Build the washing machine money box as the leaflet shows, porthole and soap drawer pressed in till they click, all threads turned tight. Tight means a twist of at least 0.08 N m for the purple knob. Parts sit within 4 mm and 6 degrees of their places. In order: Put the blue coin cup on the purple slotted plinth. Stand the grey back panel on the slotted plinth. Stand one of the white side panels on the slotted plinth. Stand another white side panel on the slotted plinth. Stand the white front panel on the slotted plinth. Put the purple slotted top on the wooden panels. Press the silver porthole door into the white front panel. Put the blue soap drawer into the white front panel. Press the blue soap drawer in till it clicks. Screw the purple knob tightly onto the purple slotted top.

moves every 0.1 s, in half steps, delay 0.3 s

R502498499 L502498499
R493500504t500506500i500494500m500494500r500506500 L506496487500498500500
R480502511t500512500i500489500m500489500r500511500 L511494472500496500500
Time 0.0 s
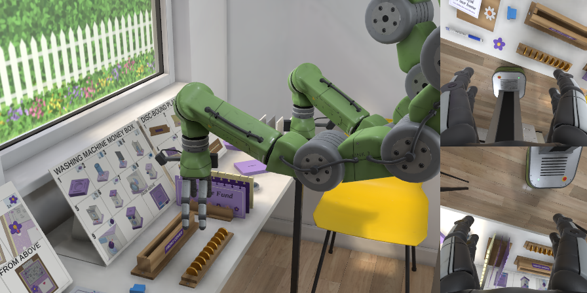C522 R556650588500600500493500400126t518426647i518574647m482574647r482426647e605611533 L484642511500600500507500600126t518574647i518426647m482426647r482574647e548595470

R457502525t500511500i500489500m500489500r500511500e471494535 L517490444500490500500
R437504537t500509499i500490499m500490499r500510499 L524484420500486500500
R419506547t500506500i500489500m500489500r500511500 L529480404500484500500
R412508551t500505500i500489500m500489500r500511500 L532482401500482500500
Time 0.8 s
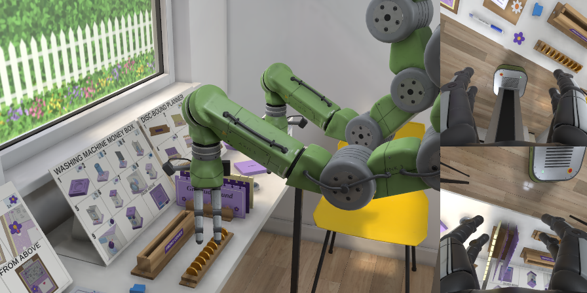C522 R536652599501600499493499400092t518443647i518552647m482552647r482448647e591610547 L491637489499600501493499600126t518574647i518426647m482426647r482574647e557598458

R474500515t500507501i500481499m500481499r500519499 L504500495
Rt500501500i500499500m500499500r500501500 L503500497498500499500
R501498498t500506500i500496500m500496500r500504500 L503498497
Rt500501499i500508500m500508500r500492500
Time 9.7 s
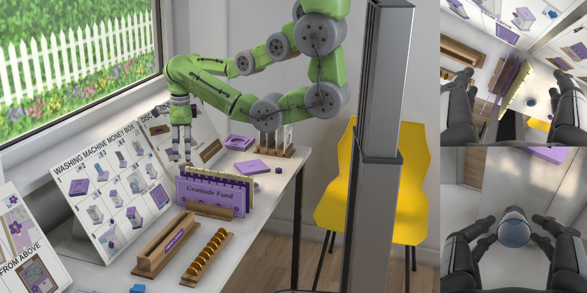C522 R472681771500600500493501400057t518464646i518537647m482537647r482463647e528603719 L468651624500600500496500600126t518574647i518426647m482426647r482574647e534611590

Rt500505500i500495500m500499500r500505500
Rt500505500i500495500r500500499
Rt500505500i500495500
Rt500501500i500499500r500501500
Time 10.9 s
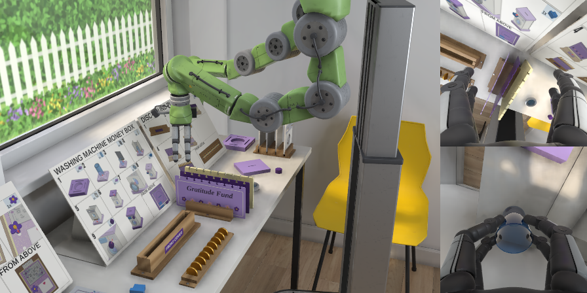C522 R472683771500600501493501400029t520479645i518524645m482530646r482470646e527604719 L468651624500600500496500600126t518574647i518426647m482426647r482574647e534611590

R503484497
R506472495
R515464492500502500500
R531462486500504500500t499522491i500466484m500461483r500540482
R554460479500504500500t499523490i500464483m500459482r500542481
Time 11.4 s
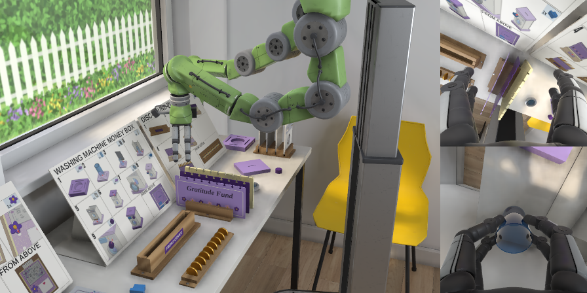C522 R472682771500600501493501400029t520478645i518524645m482530646r482470646e528604719 L468651624500600500496500600126t518574647i518426647m482426647r482574647e534611590

R574464470500504500500t498527488i501460479m501455478r501546477
R588476464498504499500t498530485i501456475m501451474r501550473
R597490462498504499500
R602504460498506499500i501456475m501451474r501550473
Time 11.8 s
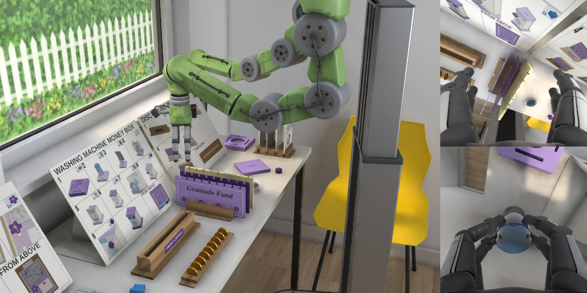C522 R480674768500600501491501400029t520478645i518524645m482530646r482470646e537613712 L468651624500600500496500600126t518574647i518426647m482426647r482574647e534611590

R603512458i501456475m501451474r501549474e571544446
R600514459498504499500e566540447
R592512465498504499500
R571510473
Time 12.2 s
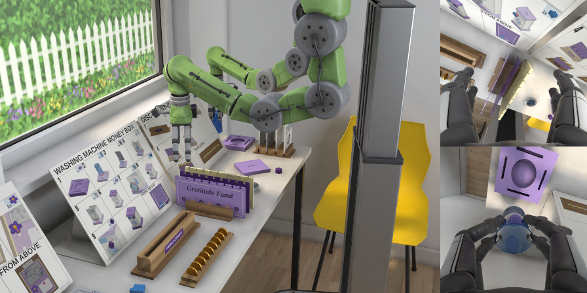C522 R496672762499600502488501401029t519479645i518524645m482530646r482470646e549620704 L468651623500600500496500600126t518574647i518426647m482426647r482574647e534611590

R548510481
R524506489
hold
R501498498501500498500
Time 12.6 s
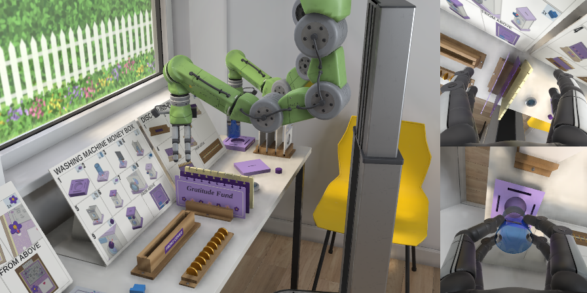C522 R516675755499600501485501401029t519479645i518524645m482530646r482470646e562627693 L468651623500600500496500600126t518574647i518426647m482426647r482574647e534611590

hold
hold
R502502499
R502508499499500502500
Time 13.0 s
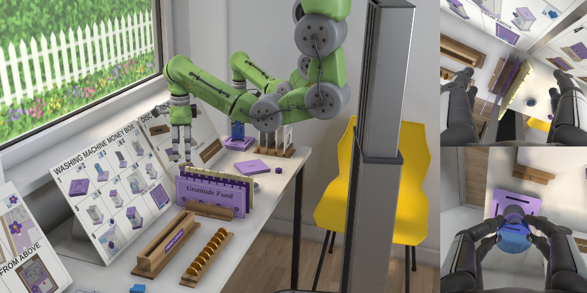C522 R517675754499600501485501401029t519479645i518524645m482530646r482470646e563627692 L468651624500600500496500600126t518574647i518426647m482426647r482574647e534611590

R502512499501500504500
R502512499
R503510497
R502508499
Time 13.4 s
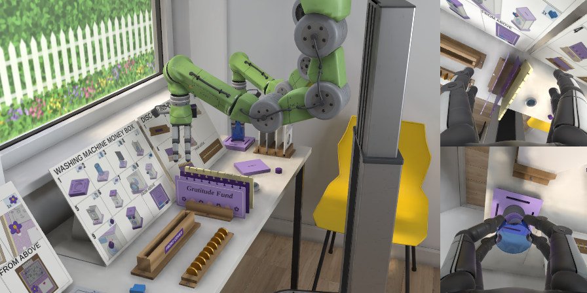C522 R517677754499600501485501401029t519479645i518524645m482530646r482470646e563627692 L468651623500600500496500600126t518574647i518426647m482426647r482574647e534611590

R502510499
R501512498t499529486i501456476m501451474r501549474
R501514496i501456476m501451474r501549474
R503514497i501456476m501451474r501549474
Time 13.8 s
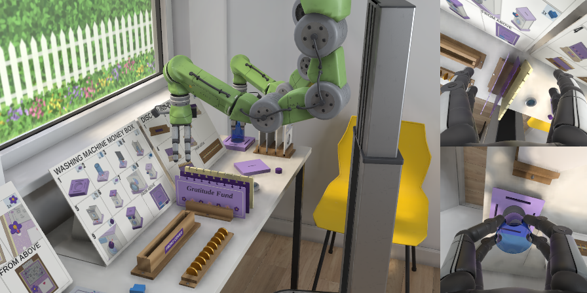C522 R517679754498600501485501401029t519479645i518524645m482530646r482470646e564628691 L468651623500600500496500600126t518574647i518426647m482426647r482574647e534611590

R502508499i501456476m501451474r501549474
Ri501456476m501451474r501549474
Ri501456475m501451474r501549473
Ri501456476m501451474r501549474
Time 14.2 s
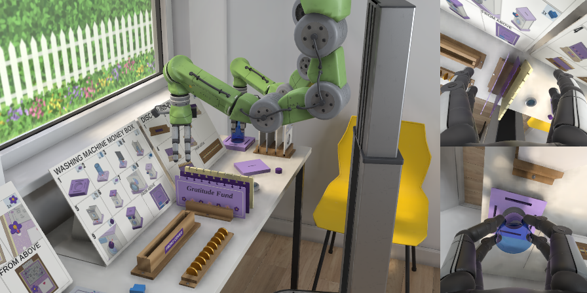C522 R517682754498600501485501401029t519479645i518524645m482530646r482470646e564629691 L468651624500600500496500600126t518574647i518426647m482426647r482574647e534611590

Rt499522490i501465484m501461483r501539483
Rt500508498i500487497m500485497r500515497
Rt500499500i500500501m500500501r500500501
Rt500499500i500501500m500501500r500499500
R501500496t500499500i500501500m500501500r500499500
R501490496t500498499i500501499m500501499r500499499
R501476498t499493500i500506500m500505500r500495500
R502464499t499485501i500513500m500511500r500490500
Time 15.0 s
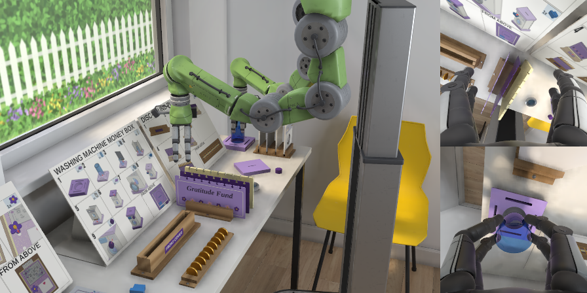C522 R517682754498600501485501401033t520476645i518526646m482532647r482468647e564629691 L468651623500600500496500600126t518574647i518426647m482426647r482574647e534611590

R502458499t499486501i500513500m500509500
R503460497t499492501i500508501m500504500r500496500
R501470498i500502501m500498500r500501500
R501484498
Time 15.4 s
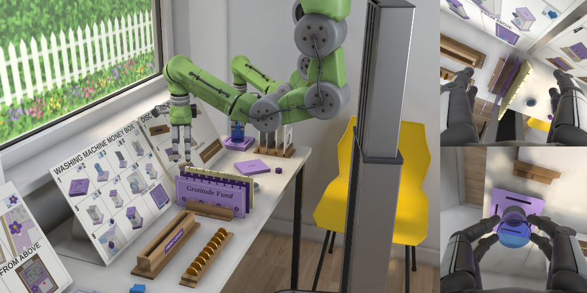C522 R517678754498600501485501401047t519469646i518532646m482537647r482463647e564628691 L468651624500600500496500600126t518574647i518426647m482426647r482574647e534611590

Rr500502500
R502498499
hold
R503496497499502502500t500503500i500497500m500497500r500503500
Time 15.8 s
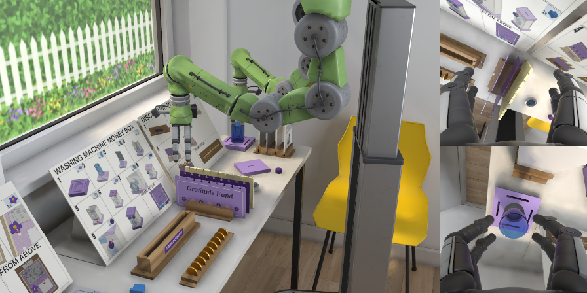C522 R517672754498600501485501401062t518461646i518539647m482540647r482460647e563626692 L468651623500600500496500600126t518574647i518426647m482426647r482574647e534611590

R508492494499510502500t500508500i500492500m500492500r500508500
R514484489500520500500t500512500i500488500m500488500r500512500
R523474486500534500500t500512500i500488500m500488500r500512500
R531466480499548498500t500507500i500497500
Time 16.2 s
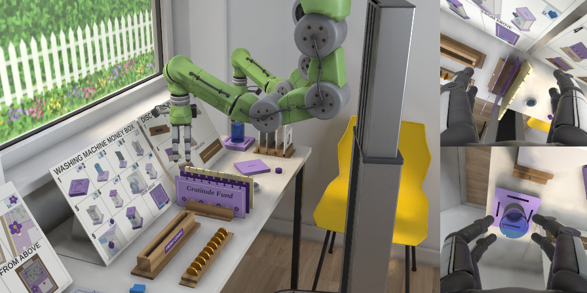C522 R517672754498600501485501401061t518461647i518538647m482539647r482461647e563626692 L468651624500600500496500600126t518574647i518426647m482426647r482574647e534611590

R539462476498560499500t500509498i500486496m500486497r500514497
R542462473498568499500t500502500i500497500m500498500r500502500
R544464472498570499500t500505499i500492498m500493498r500507498
R544470473497570497500t500516495i500479492m500479492r500521492
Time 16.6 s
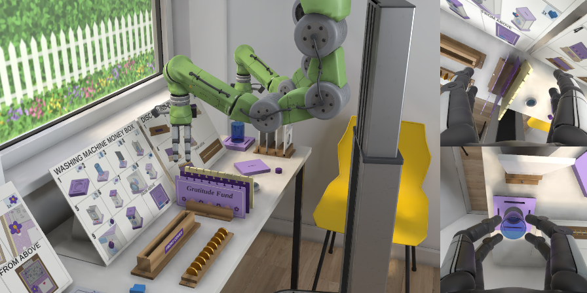C522 R522666751498600501458500409035t518475646i518527647m482526647r482474647e567623688 L468651624500600500496500600126t518574647i518426647m482426647r482574647e534611590

R544476473496572499500t500502499i500496499m500496499r500504499
R545482474498572499500t500495502i500507503m500507503r500493503
R546488472500570500500
R546492472499570498500
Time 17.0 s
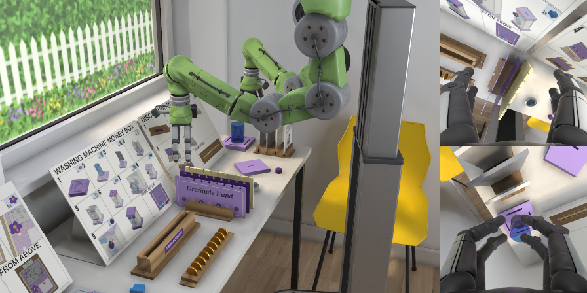C522 R530660746499600501424500435016t518483645i518515644m482515644r482485644e570619683 L468651623500600500496500600126t518574647i518426647m482426647r482574647e534611590

R546498472498570499500
R546500472498570499500
R544504473500564500500
R540504477501558498500e514496469
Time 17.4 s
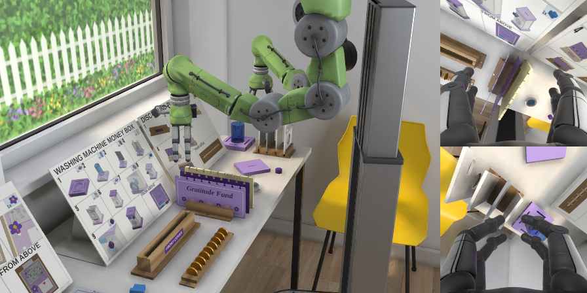C522 R539658741499600501402500481026t518479646i518521647m482521646r482479647e576615675 L468651623500600500496500600126t518574647i518426647m482426647r482574647e534611590

R530504482498542499500e509500478
R521502487498528499500e504498487
R510500495500514500500e502498492
hold
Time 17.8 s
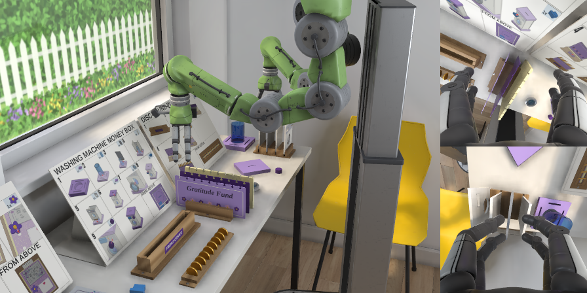C522 R549658736500600501405500531027t518478647i518522647m482522647r482478647e580613666 L468651623500600500496500600126t518574647i518426647m482426647r482574647e534611590

hold
hold
hold
hold
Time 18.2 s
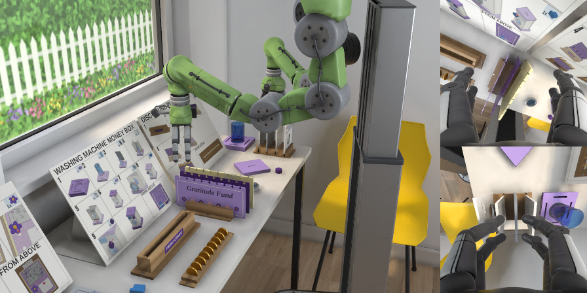C522 R550659735500600500408500540027t518478647i518522647m482522647r482478647e580613665 L468651623500600500496500600126t518574647i518426647m482426647r482574647e534611590

R502500499
R502502501
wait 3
R501508496t500505500i500495500m500495500r500505500
R503518497
R502526499t500505500i500494500m500495500r500505500
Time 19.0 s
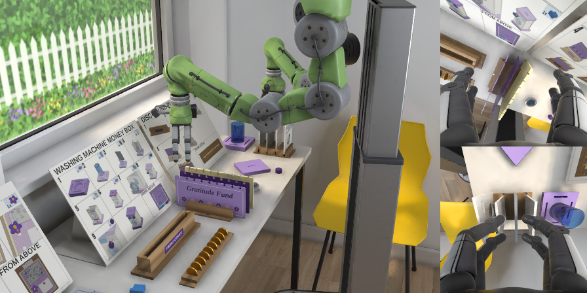C522 R550659735500600500408500539027t518478647i518522647m482522647r482478647e580613666 L468651623500600500496500600126t518574647i518426647m482426647r482574647e534611590

R502526501t500505500i500494500m500495500r500505500
R501522498t500505500i500494500m500495500r500505500
R501514498t500505500i500494500m500495500r500505500
R502506499t500505500i500494500m500495500r500506500
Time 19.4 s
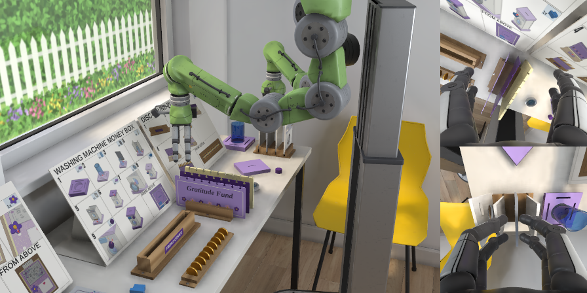C522 R550663735500600500408500539017t518484647i518517647m482517647r482483647e580615665 L468651623500600500496500600126t518574647i518426647m482426647r482574647e534611590

Rt500505500i500494500m500495500r500505500
Rt500505500i500499500m500495500r500506500
Rt500505500m500497500r500506500
Rt500507496i500487494m500489495r500510495
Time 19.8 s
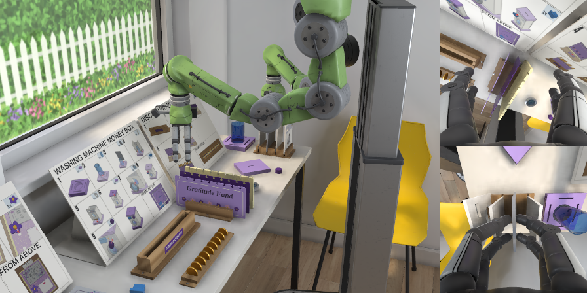C522 R550666735500600500408500539004t518490647i518511647m482511647r482489647e580616665 L468651623500600500496500600126t518574647i518426647m482426647r482574647e534611590

R501500498499500502500t500519489i500468482m500471483r500526484
Rt500529480i500455466m500457467r500539469
Rt500531477i500454462m500455464r500542465
R502496499i500455463
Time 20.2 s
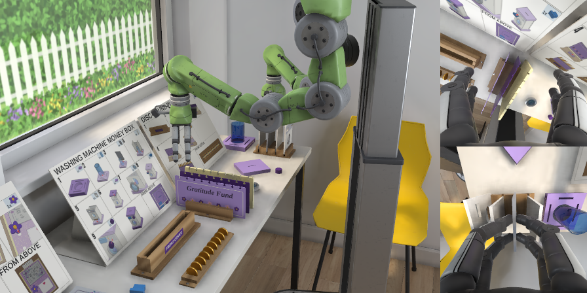C522 R550666735500600500408500539000t518493647i518510647m482510647r482493647e580616665 L468651623500600500496500600126t518574647i518426647m482426647r482574647e534611590

R502484499m500457465r500541466
R502470499t500530478
R502462499502500499500t500530479
R504462501
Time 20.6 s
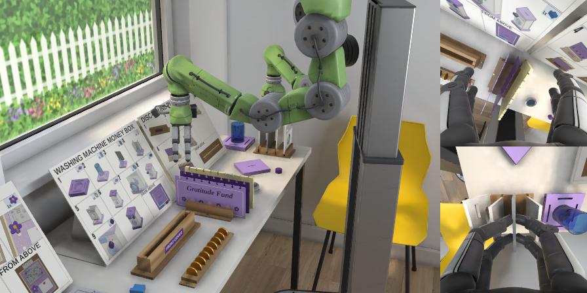C522 R550665735499600500408499539000t518494645i518508646m482508646r482494646e580616665 L468651623500600500496500600126t518574647i518426647m482426647r482574647e534611590

R511464514507500496500
R517468528512502493500
R520462552515502492500
R520454571515502492500
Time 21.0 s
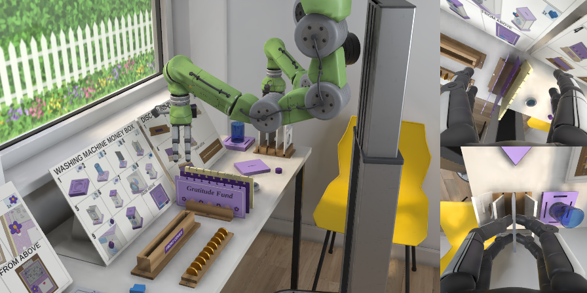C522 R551658735500600502408499539000t518494645i518508646m482508646r482494645e580613665 L468651623500600500496500600126t518574647i518426647m482426647r482574647e534611590

R512448579512502493500
R498450577509502497500e476490566
R477456568507500498500e473488567
R463460560505500497500e472486567
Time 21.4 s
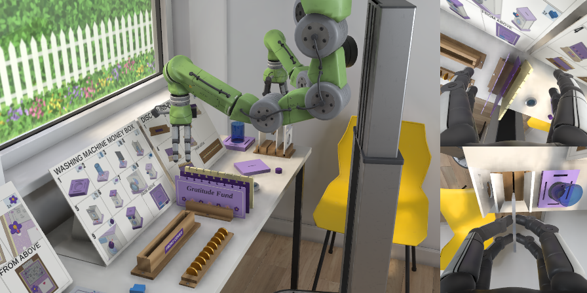C522 R554649749506599512409500541000t518494645i518508646m482508646r482494645e577612673 L468651623500600500496500600126t518574647i518426647m482426647r482574647e534611590

R443464550
R427470543
R411480532
R399488522499500502500
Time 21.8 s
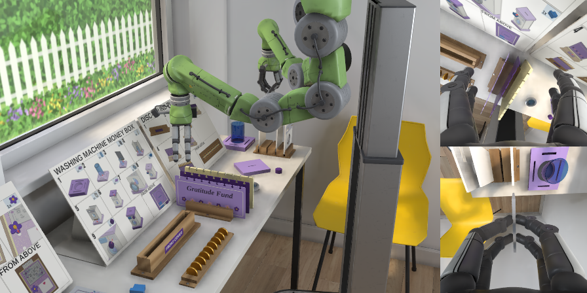C522 R549642761508599515409501541000t518494645i518508646m482508646r482494645e572610684 L468651624500600500496500600126t518574647i518426647m482426647r482574647e534611590

R395498510496500505500
R398508500494500507500
R411522490492498506500
R426534482492498506500
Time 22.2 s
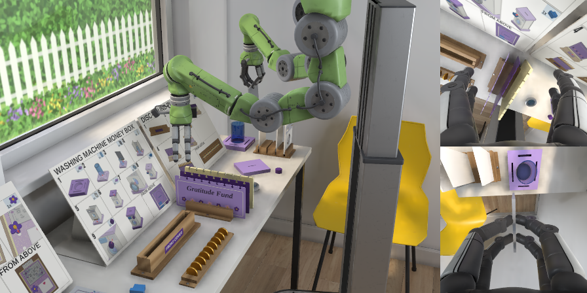C522 R530638768508599514409501541000t518494645i518508646m482508646r482494645e564604696 L468651624500600500496500600126t518574647i518426647m482426647r482574647e534611590

R443546474492500506500
R459554471491500508500e488528498 Le498498501
R476564468491498508500
R491566466492498506500
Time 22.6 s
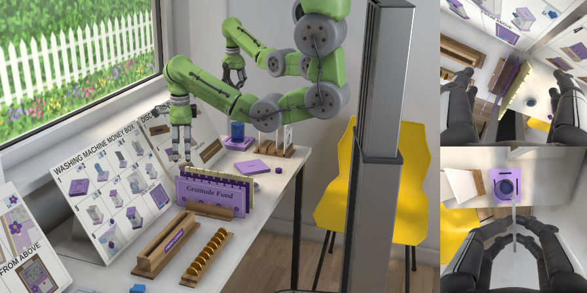C522 R512644766505600508409501541000t518494645i518508646m482508646r482494645e555601702 L468651624500600500496500600126t518574647i518426647m482426647r482574647e534611590

R502556471493500504500
R506540479494500505500
R505520489
Rr500541467
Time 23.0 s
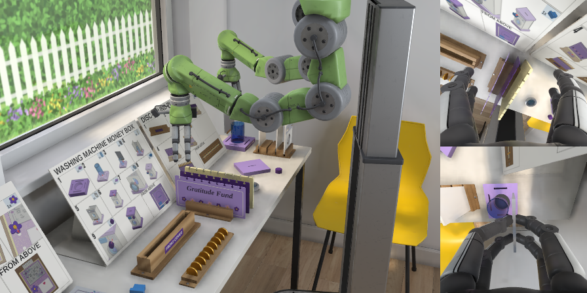C522 R507657760501600502408500540000t518494645i518508646m482508646r482494645e555607700 L468651624500600500496500600126t518574647i518426647m482426647r482574647e534611590

hold
hold
R498502499499500502500
R496506501
R498506501499500502500
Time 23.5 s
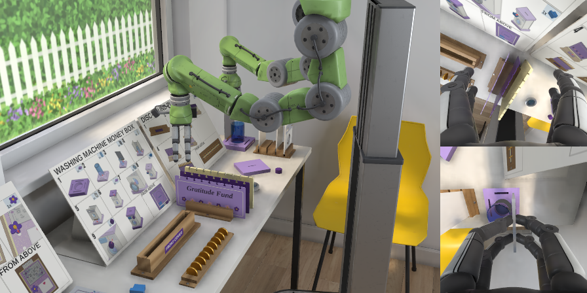C522 R508661758500600500408500540000t518494645i518508646m482508646r482494645e556610699 L468651624500600500496500600126t518574647i518426647m482426647r482574647e534611590

R500506500
R501508498
R501510498
R501514498
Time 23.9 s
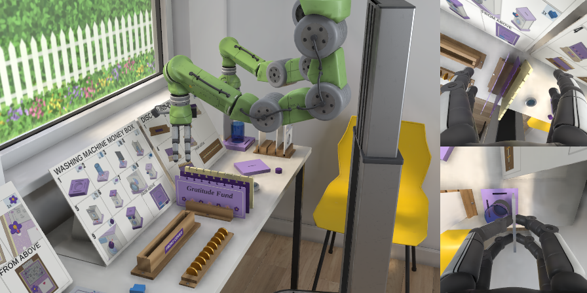C522 R507662759499600499408499540000t518494645i518508646m482508646r482494645e556610699 L468651624500600500496500600126t518574647i518426647m482426647r482574647e534611590

R502514499
R503508497
hold
hold
